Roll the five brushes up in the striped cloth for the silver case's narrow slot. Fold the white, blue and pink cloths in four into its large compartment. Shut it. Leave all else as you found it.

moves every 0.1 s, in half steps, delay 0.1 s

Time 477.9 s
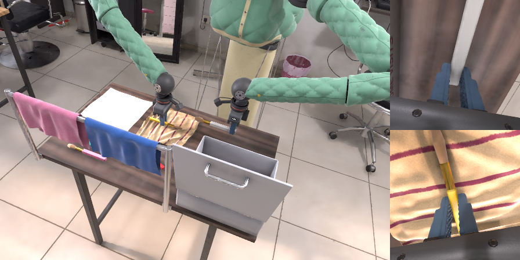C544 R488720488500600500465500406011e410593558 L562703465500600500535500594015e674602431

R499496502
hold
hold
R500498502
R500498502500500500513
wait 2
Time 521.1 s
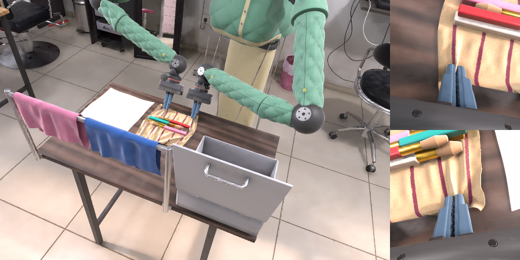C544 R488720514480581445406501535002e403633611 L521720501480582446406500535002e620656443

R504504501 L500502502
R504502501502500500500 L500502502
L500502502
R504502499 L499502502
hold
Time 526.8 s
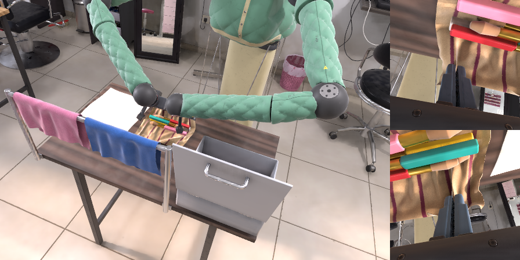C544 R484704499525572565407501536002e411616566 L515704487524572565406500535002e619622426

R490500476521498493500 L492498475518500491500e475520508
R493506479517500494500 L493504479518500491500
R493510481515500494500 L491508482515500494500
R492514485511500495500e531512459 L492514485512500497500
R495516487508500498500e528502458 L495516487508500498500
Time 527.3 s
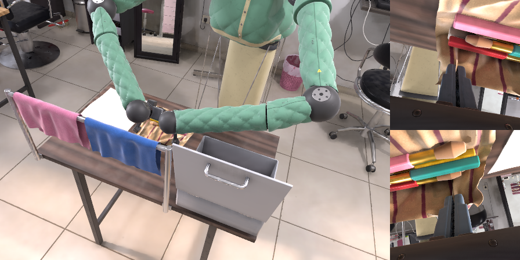C544 R482705493529559575406500535002e418620557 L513705481528559575406500535002e615626427

R495516489506500499500e526498463 L496516491505500497500
R496514493e525502467 L497516495503500497500
R497508497e517502479
L500502500500500500500
R501498504500500500500
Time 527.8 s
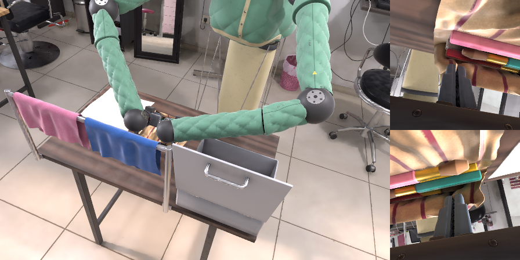C544 R481709490530555578406500535002e422619550 L512709478529555578406500535002e612629429

hold
hold
hold
R499498502 L499498502
R497498505
L499498504
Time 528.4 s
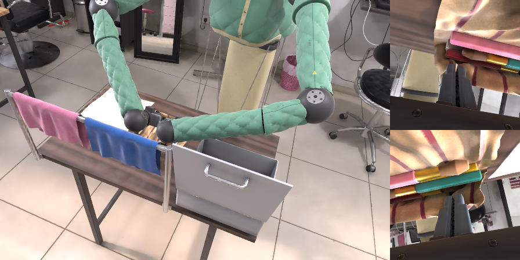C544 R481709490530554578406500535002e422619550 L512709478529555578406500535002e612629429

hold
R500498502
hold
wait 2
R496500493 L496500493
R492504484 L492504484
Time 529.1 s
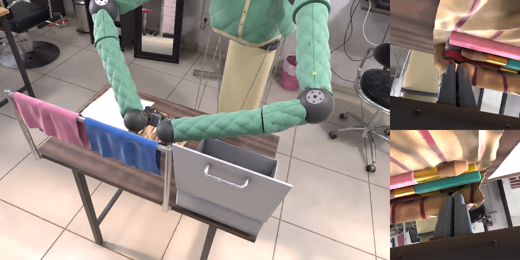C544 R481709490530554578406500535002e422619551 L511709478529555578406500535002e612630429

R490510478 L490510478
R491514480 L493514479
R494516483 L494516483
R495514489 L495514489
R497508497 L497508497
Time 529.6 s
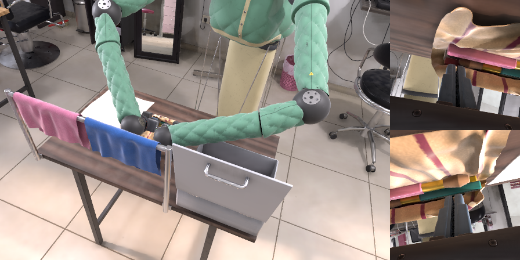C544 R479713484530554579406500535002e426621547 L509713472529554579406500535002e610631430

hold
hold
hold
hold
R500498502500500500514 L500496502500500500514
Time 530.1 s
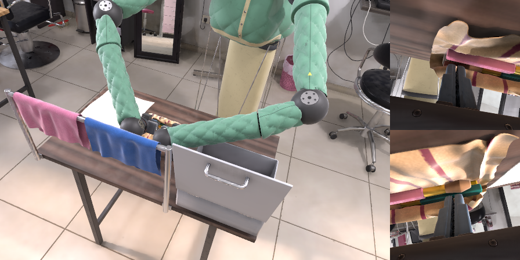C544 R478714484530555578406500535002e426622546 L509714472529555578406500535002e609632430

hold
hold
hold
hold
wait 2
R495488487 L492490485
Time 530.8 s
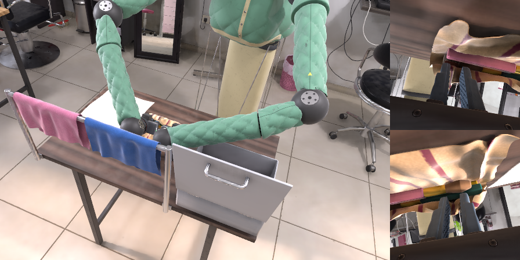C544 R478714484530554578406500535016e426622546 L509714472529555578406500535016e609632430

R488480470 L486482470
R483476459492500502500e522486465 L484476461492500502500
R481482457485500506500e515482471 L484480463485500506500e478476493
R479482460480500509500 L483482465479500507500
R479486466477500508500 L482484470477500508500
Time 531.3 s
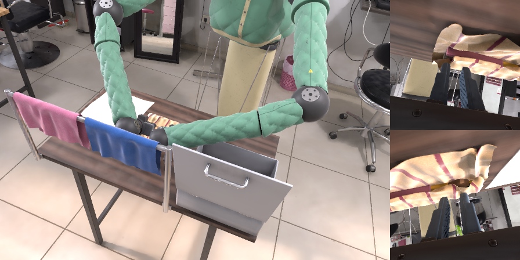C544 R475710474528560575406500535016e428618542 L505710463528561575406500535016e607628429

R478486471475500508500 L481488476476500510500
R479490474476500510500 L480490480476500510500
R480494480476500510500 L482494486475500508500
R482496486477500508500 L483494490477500508500
R486496495483500506500 L489496497483500506500
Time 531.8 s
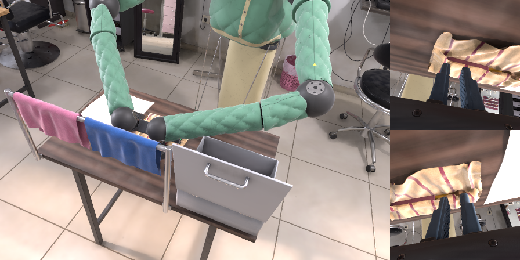C544 R469709467523577560406500535016e424612544 L501708457522577560406500535016e607620426

R491496498487500505500e500494498 L492498500489500505500
hold
R499498502 L498496500496500501500
L500496502498500500500
hold
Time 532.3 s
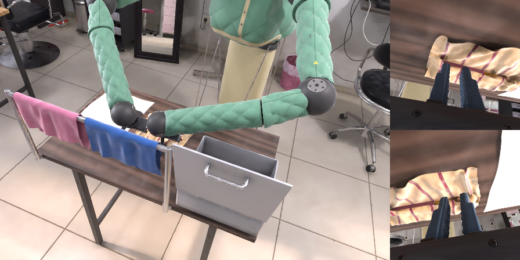C544 R468708466520582554406500535016e422609547 L499708456520582554406500535016e607618425

hold
hold
hold
R499496504 L500498502
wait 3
R504506507500500500514 L503504505500500500514
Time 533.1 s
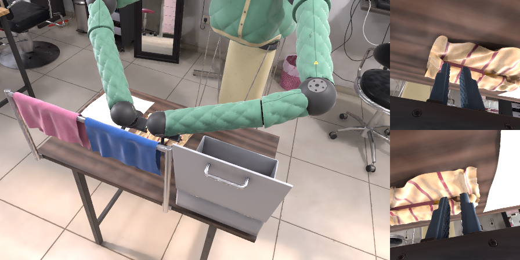C544 R467708466520582554406500535016e421609547 L499708456520582554406500535016e608618425

R507514511 L508514508
R510522514 L511522512e487514505
R510526514 L511528512
R507530511 L506530509
R503528505 L503528505
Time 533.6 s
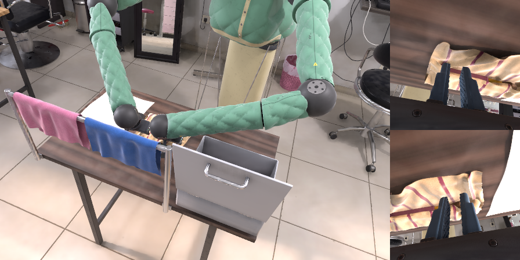C544 R470714468520582554406500535016e422612547 L502714458520582554406500535022e608620426

R501526504 L501526504
R501522504 L501520504
R500516502 L499514504
R500508502e515510486 L499510502
R500502502
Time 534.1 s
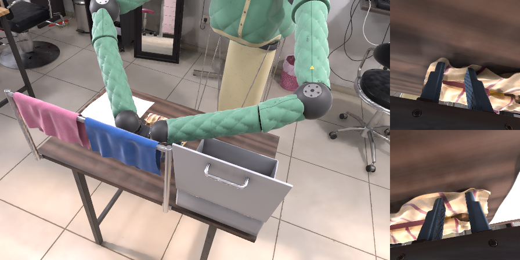C544 R470720469520582554406500535030e424617547 L502720458520582554406500535030e607624427

hold
hold
R500502502498500500497 L500502502500500500497
hold
R500502502500500500497
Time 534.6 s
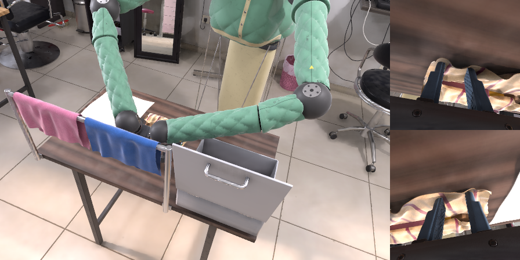C544 R470720468520582554406500535027e424616546 L502720458520582554406500535030e607624427

R501502504500500500497 L500502502498500500497
L502502501498500500497
R499502504498500500497 L502502501500500500497
R501502504498500500497 L502502501500500500497
R501502504500500500497 L501502504500500500497
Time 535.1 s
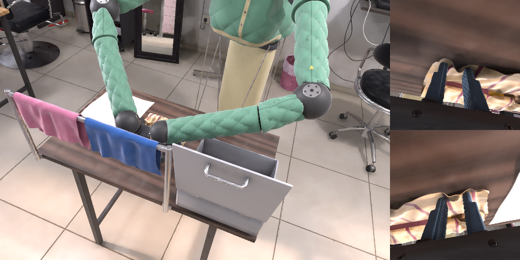C544 R470720468520582554406500535021e424616546 L502720458520582554406500535021e607624427

R501502504500500500497 L501502504498500500497
R501502504500500500497 L501502504498500500497
R501502504498500500497 L503502503500500500497
R501502504498500500497 L502502501500500498497
R499502504500500500497 L500502502500500498497
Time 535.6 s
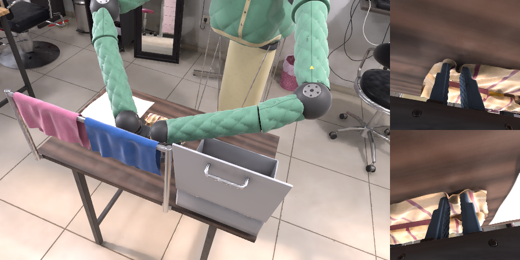C544 R470720468520582554406500535014e424616546 L502720458520582554406500535014e607624427

R501502504500500498497 L501502504500500500497
R501502504500500500497 L503502503498500500497
R501502504498500500497
L502502501500500500497
R499502504500500500497
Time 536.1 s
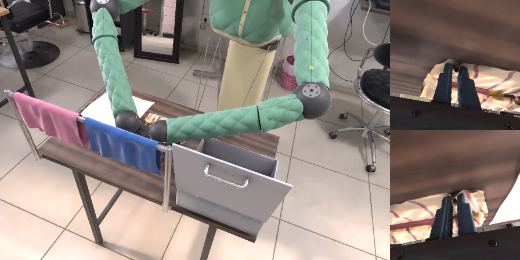C544 R470720468521582554406500535008e424616546 L501720458520582553406500535005e607624427

L503502503500500500497
R497502503500500500497
hold
R497502505
R497502505499500502506
L504502501500500498506
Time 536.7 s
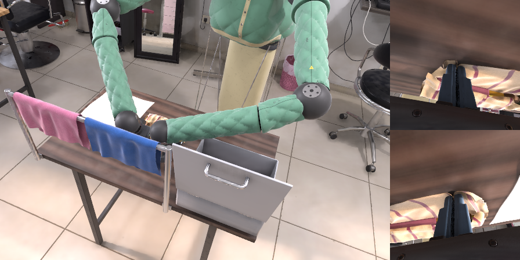C544 R470720468521581554406501535002e424617546 L501720458520582554406499535002e607624427

hold
hold
hold
R499502504 L503502503
hold
hold
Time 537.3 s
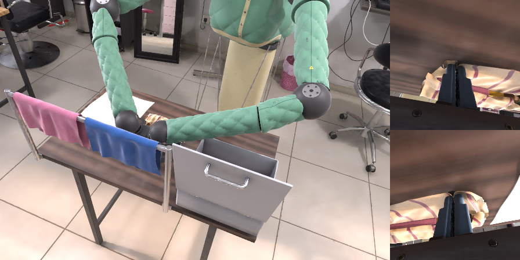C544 R470720468521582554407501535002e424617547 L501720458520582554406499535002e607624427

hold
hold
hold
hold
R499502504 L502502501
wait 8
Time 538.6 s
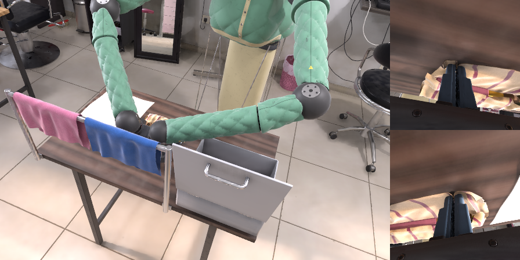C544 R470720468521582554407500535002e424616546 L501720458520582554406500535002e606624427

R501496504497500503500 L503498503494500501500
R501490506491500504500 L505490503490500502500
R500480508487500505500 L505482503486500503500e499480494
R501472510483500506500 L503476505483500506500
R501470512479500507500 L505472505479500507500
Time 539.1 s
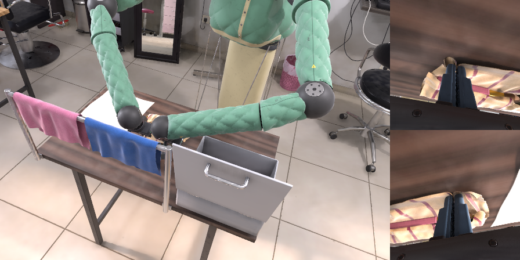C544 R471719469519585549406500535002e421614549 L501719458518585550406500535002e608622426

R503470514477500508500 L508474506477500508500
R502470514476500510500e477470522 L506472509475500508500
R502472516476500510500e477472524 L507474513473500509500
R504476516476500510500 L508476515473500509500
R503480518474500511500 L510478514473500509500
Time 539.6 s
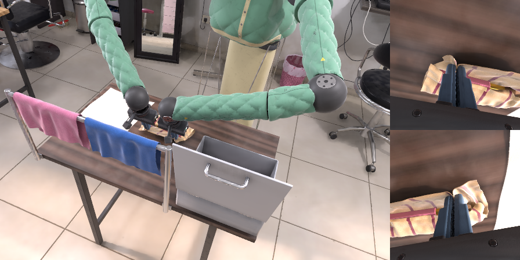C544 R472712471512594530406501535002e413606557 L502712460511595531406499535002e612613424

R503480518474500511500 L510480514473500509500
R503482518474502511500 L510482514473500509500
R503484518474502511500 L510484516473500509500e493486498
R503486518474500511500 L510486516473500509500e489486499
R503486518476500510500 L510488516475498508500e487490499
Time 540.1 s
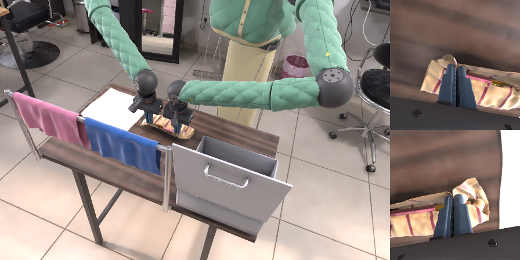C544 R474707476503600505406501535002e407601567 L504708464501600505407499536002e615608422

R505488519474500513500 L510490516473498509500
R505492521474500513500 L513492517473500509500
R504494522476502510500e490502525 L511492518473500509500
R505496521476502510500 L513496517473500507500
R506496523474500511500 L513496519473498507500
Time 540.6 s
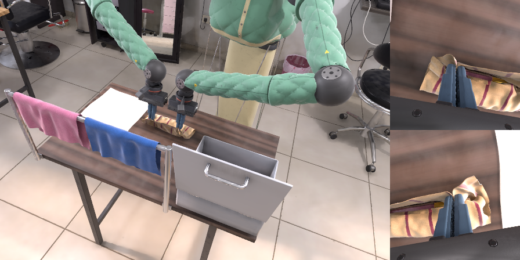C544 R475705480494598482406501535002e403600575 L506706468492598482407499536002e614606422

R506498525474500511500 L514496521473498509500
R505498526474502511500 L514496521473500509500
R506496525474502511500 L514498521473500509500e472510505
R506498525474502511500 L514498523473498509500
R505502528474502513500 L514502523473498507500
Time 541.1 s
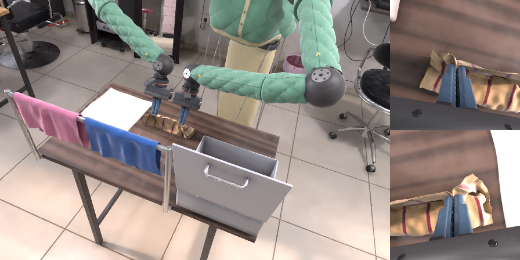C544 R478705486486590460406501535002e400605585 L508705474484590460407499536002e609609423

R507504529474502513500e498538533 L515504525471498507500
R507504527474502511500e500538533 L515506525473498509500
R507506527474502511500e502540532 L517506527474498511500
R509508527476502510500 L517510525475500508500
R506508525478502510500 L514510521477498508500
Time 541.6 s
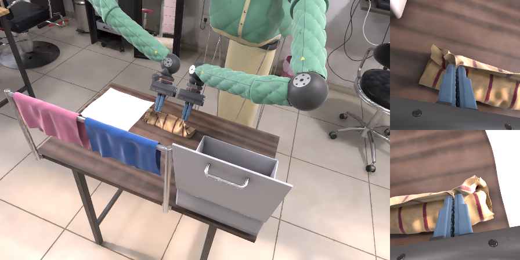C544 R480707492478577440406501535002e400615594 L511707481477577440407499536002e600615426

R506512523480502509500 L513512519479498505500
R505512521482500509500 L513512519481498505500e467524515
R503510520485502508500 L512510515485498506500
R503510518487502505500 L512510514489498505500
R503510514491502504500 L511510512490498502500
